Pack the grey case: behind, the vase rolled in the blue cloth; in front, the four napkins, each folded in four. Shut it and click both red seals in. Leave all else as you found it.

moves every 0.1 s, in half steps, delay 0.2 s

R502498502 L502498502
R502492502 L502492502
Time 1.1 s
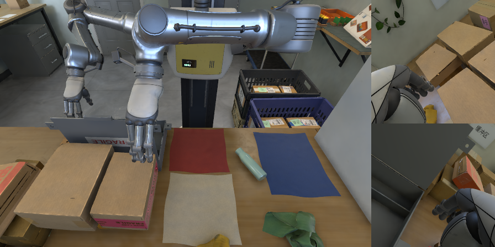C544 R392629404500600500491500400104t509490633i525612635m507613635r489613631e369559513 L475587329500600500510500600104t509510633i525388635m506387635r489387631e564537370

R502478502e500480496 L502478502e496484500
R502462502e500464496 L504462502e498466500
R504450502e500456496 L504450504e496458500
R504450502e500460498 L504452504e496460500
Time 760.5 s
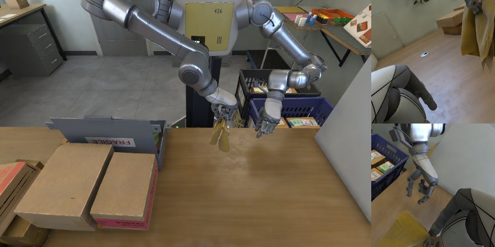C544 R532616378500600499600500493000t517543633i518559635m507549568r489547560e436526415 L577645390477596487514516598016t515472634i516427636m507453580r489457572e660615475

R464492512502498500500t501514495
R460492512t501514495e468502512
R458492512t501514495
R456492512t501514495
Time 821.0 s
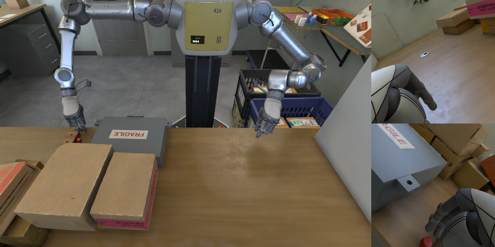C544 R376659412500600500525500403026t515530634i526571636m506572636r489543571e370557504 L576645390477596487514516598016t515472634i516427636m507453580r489457572e659615475

R502504502
hold
hold
hold
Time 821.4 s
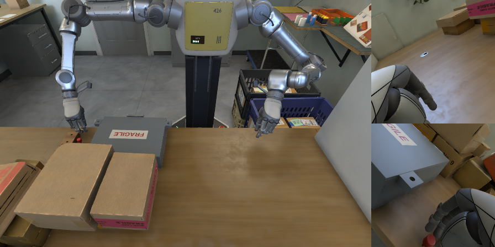C544 R376660412500600500525500403026t515530634i526571636m506572636r489543571e370558504 L576645390477596487514516598016t515472634i516427636m507453580r489457572e659615475

hold
Rt500501500i500499500m500498500
R500498502t500503500i500498500m500497499
Rt501509498i500495499m500495498r500500498
R500498502t500502500i500498500m500498500r500500501
R500498500t500502500i500498500m500499500r500500501
Rt500508498i499495499m500496499r500500498
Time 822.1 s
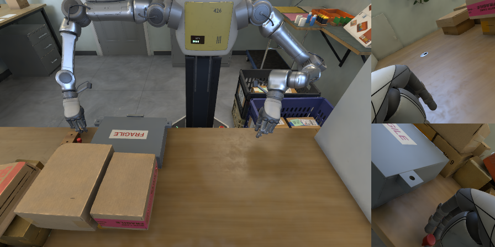C544 R375660412500600500525500403016t516535633i526567635m506567635r489543570e370558504 L576645390477596487514516598016t515472634i516427636m507453580r489457572e659615475

Rt500499500i500499500m501500500r500500499
Rt499496501i500502500m500502501r500500501
Rm500503501
Rr500500501
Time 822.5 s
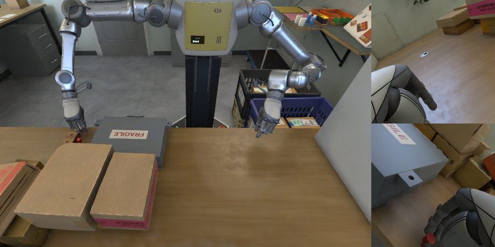C544 R375660412500600500525500403016t516535634i525567635m507567635r489543571e370558504 L576645390477596487514516598016t515472634i516427636m507453580r489457572e659615475

Rt500501500i500499500m500498500
Rt501505500i500496500m500495500
Rm500495500
Rt501504500i500496500m500495500
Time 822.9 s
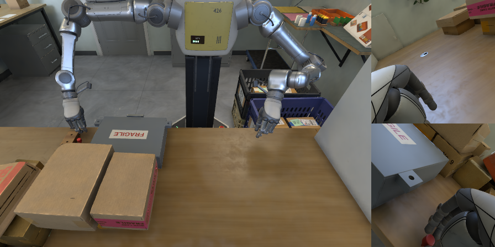C544 R375660412500600500525500403016t516534634i525566635m507566635r489543572e370558504 L576645390477596487514516598016t515472634i516427636m507453580r489457572e659615475

Rt500499500m500499500
Rt501508498i500497499m500497498r500500499
Rt502517495i499494498m500494497r500500497
Rt502523492i498492497m499491496r500500497
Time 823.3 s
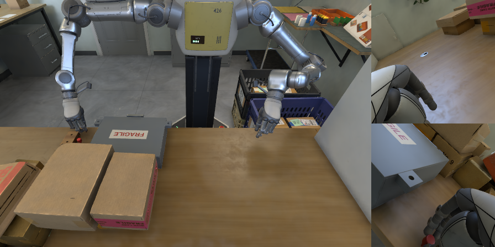C544 R375660412500600500525500403012t516536634i526564635m507563635r489543571e370558504 L576645390477596487514516598016t515472634i516427636m507453580r489457572e659615475

Rt502520492i498491496r500500497
Rt502520492i498489496m499489495r500500497
Rt502519493i498488496r500500497
Rt501519493r500500497
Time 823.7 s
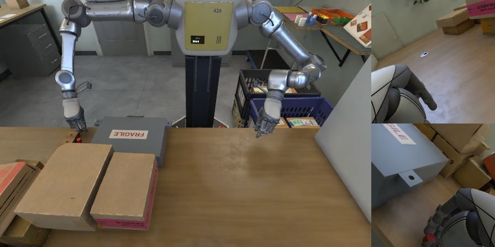C544 R375660412500600500525500403008t517539633i526565635m506562635r489543567e370558504 L576645390477596487514516598016t515472634i516427636m507453580r489457572e659615475

Rt501519493r500501497
Rt501519493m500491496r500501497
Rt501519493r500501497
Rt501519493
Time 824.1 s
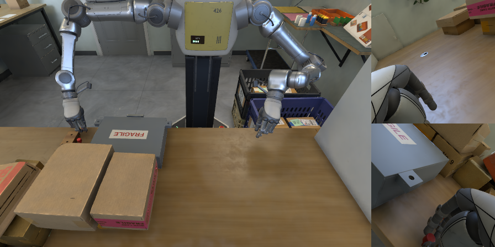C544 R375660412500600500525500403008t517539634i526564635m506562635r489544563e370558504 L576645390477596487514516598016t515472634i516427636m507453580r489457572e659615475

R500494504t501519493r500501498
R500492504t501519493
R502488502t501519493r500502499
R502484500t501519493
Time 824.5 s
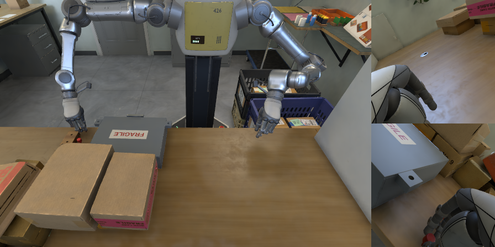C544 R375660412500600500525500403008t517539634i526564635m506562635r489545560e370558504 L576645390477596487514516598016t515472634i516427636m507453580r489457572e659615475

R502480500t501519493
R504476502t501519493
R504474502t501519493
R504472502t500519493
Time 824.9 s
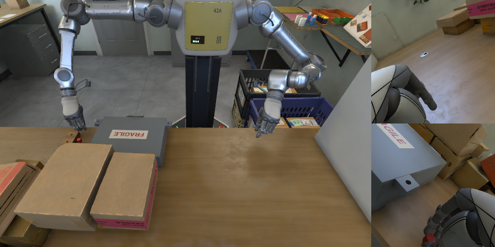C544 R375656412500600500525500403008t517539634i526564635m506562635r489547560e370554504 L576645390477596487514516598016t515472634i516427636m507453580r489457572e659615475

R506468502t500519493
R510462502t500519493
R516456502t500519493
R520452500t500519493
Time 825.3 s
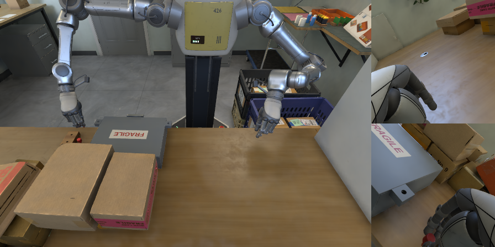C544 R377650411500600500525500403008t517539634i526564635m506562635r489547560e371548504 L576645390477596487514516598016t515472634i516427636m507453580r489457572e659615475

R524452500t500519493
R526456500t500519493i498488495
R528466498t500519493
R530476498t500519493
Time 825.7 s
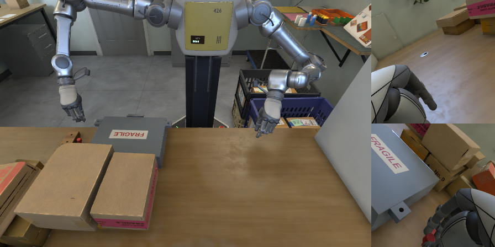C544 R381640411499600500525500403008t517539634i526564635m506562635r489547560e373539504 L576645390477596487514516598016t515472634i516427636m507453580r489457572e659615475

R534484498t500519493i497488496
R540488498t500519493
R546492498t500519493
R546494498t500519493
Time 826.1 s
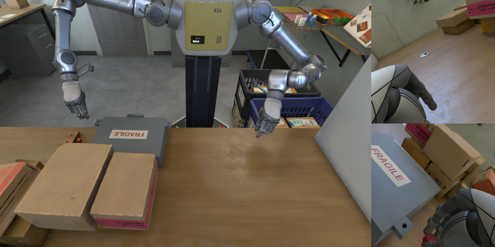C544 R389637410499600500525500403008t517539634i526564635m506562635r489547560e373536503 L576645390477596487514516598016t515472634i516427636m507453580r489457572e659615475

R538494500t499519493
R530496500t499519493
R520500500t499519493
R512504500t499519493
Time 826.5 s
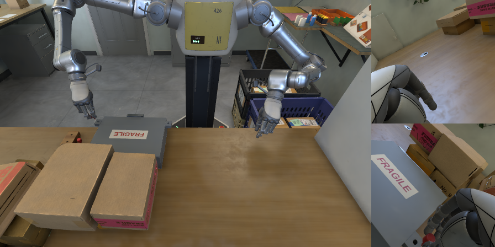C544 R397636409499600500525500403008t517539634i525564635m506562635r489547560e373537501 L576645390477596487514516598016t515472634i516427636m507453580r489457572e659615475

R506506502t499519493
R504504502t499519493
Rt499519493
Rt499519493
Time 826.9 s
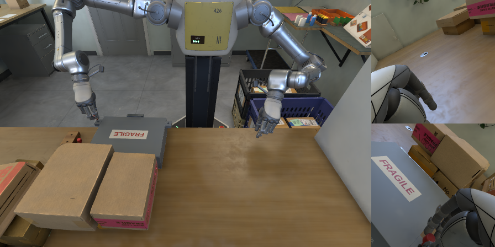C544 R398638409500600500525500403008t517539634i525564635m506562635r489547560e373538501 L576645390477596487514516598016t515472634i516427636m507453580r489457572e659615475

R500498502t499519493
Rt499519493
Rt498519493
R500500504496500500500t498519493
R500500506494500498500t498519493i498487495
R500500506492500498500t498519493
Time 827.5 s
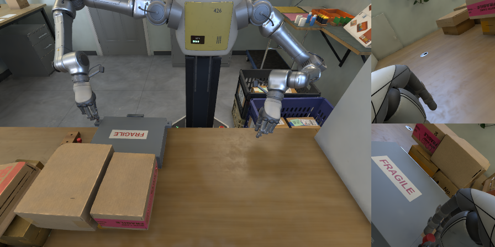C544 R398638409500600499525499403008t517539634i525564635m506562635r489547560e373538501 L576645390477596487514516598016t515472634i516427636m507453580r489457572e659615475

R498502504492500498500t498519493
R498504504494500498500t498519493
R500504504t498519493
R500504504498500500500t498519493
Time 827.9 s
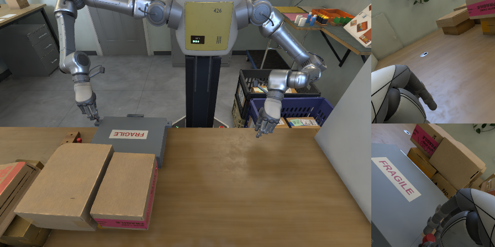C544 R398639409501600495525494403008t517539634i526564635m506562635r489547560e373539503 L576645390477596487514516598016t515472634i517427636m507453580r489457572e659615475

R500504502t498519493
R502502502t498519493
R502502502t498519493
R500504504t498519493m500492496
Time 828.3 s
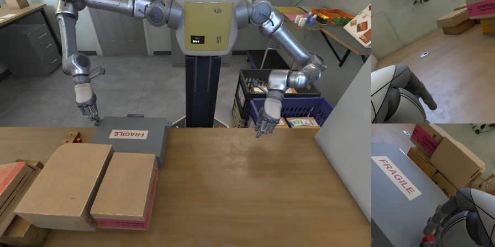C544 R398640409502600494525494403008t517539634i526564635m506562635r489547560e372540503 L576645390477596487514516598016t515472634i516427636m507453580r489457572e659615475

R500504504t498519493
R500504504t498519493
R500504502t498519493
R500502502t497519493
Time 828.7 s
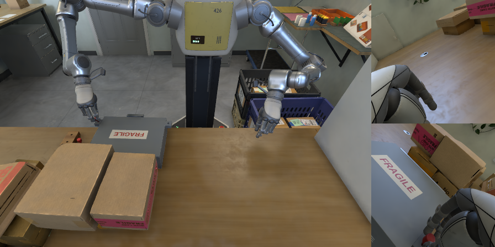C544 R398641409502600494525494403008t517539634i526564635m506562635r489547560e372541503 L576645390477596487514516598016t515472634i516427636m507453580r489457572e659615475

Rt497519493
Rt497519493
Rt497519493m500492497
Rt497519493
Rt497519493
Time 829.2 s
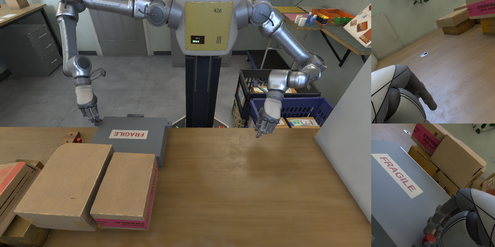C544 R398642409502600494525494403008t517539634i526564635m506562635r489547560e372542502 L576645390477596487514516598016t515472634i516427636m507453580r489457572e659615475

R500498504t499529487i496482492m500487493
R500500504t501536482i495478490m499483491
R500502502t501537481
R500502502t501537481i498477490
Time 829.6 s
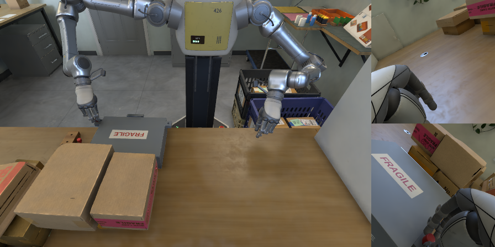C544 R398642409501600494525494403008t517539634i523564635m506561635r489547560e372542502 L576645390477596487514516598016t515472634i516427636m507453580r489457572e659615475

Rt501537481m501483490
Rt500537481i503475489
Rt499533484i503476490m502485492
Rt496526489i501480492m502489494
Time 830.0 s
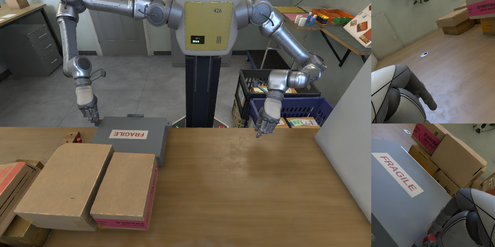C544 R398643409502600494525494403007t517540633i521566635m504560635r489547560e372542502 L576645390477596487514516598016t515472634i516427636m507453580r489457572e659615475

Rt496525490i499482493m500490495
R502498504t496526489
Rt496527489
R502500502t496526489m500492496
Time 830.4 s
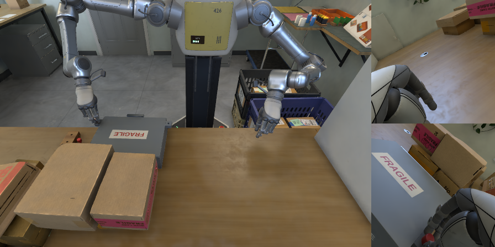C544 R398643409501600494525494403007t517539634i526564635m506559634r489547560e372542502 L576645390477596487514516598016t515472634i516427636m507453580r489457572e659615475

Rt496526489
R502502504t496528487i496482492
Rt497532485i495480491m499491495
Rt496528488i496481492m499492496
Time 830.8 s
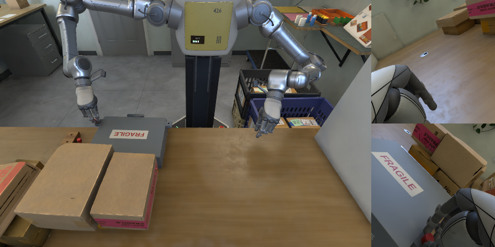C544 R398643409501600494525494403006t517539634i527564635m507559634r489547560e372543502 L576645390477596487514516598016t515472634i516427636m507453580r489457572e659615475

Rt497531485i496479491m499490495
Rt496526489i497481493m500493497
Rt497529487i495480492m500494497
Rt497518493i497487495m500497498
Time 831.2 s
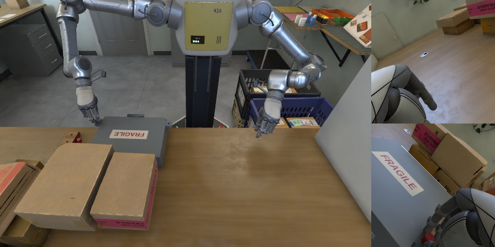C544 R398644409501600494525494403005t517540633i527564635m506557633r489547560e372543502 L576645390477596487514516598016t515472634i516427636m507453580r489457572e659615475

R502498502t499503499i499498499m500499499
Rt500499500i500500499m499500500
Rm500501500
Ri500501500
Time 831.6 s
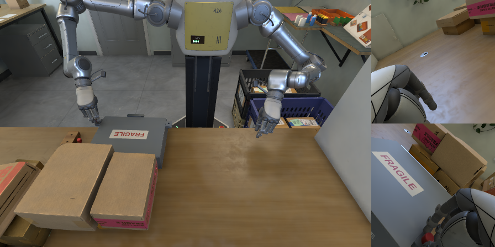C544 R398643409501600494525494403008t516538634i527565635m506557633r489547560e372543502 L576645390477596487514516598016t515472634i517427636m507453580r489457572e659615475

Rt500500499m500502500
Rt500497499i500504500m500505500
Rt499495500i499506500m500511501r500498504
Rt499495501i499504500m501512502r500499505
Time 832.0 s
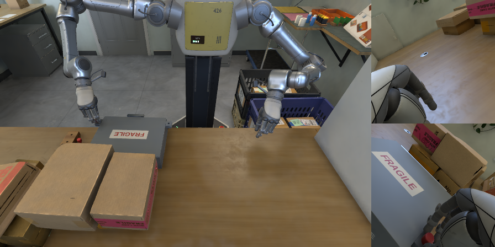C544 R398644409502600494525494403011t516536633i527567635m506559633r489547560e372543502 L576645390477596487514516598016t515472634i516427636m507453580r489457572e659615475

R500496502t499497501i499500500m501507502r500499506
Rt500499501i499498500m501501501r500499506
Rr500499505
Rr500498504
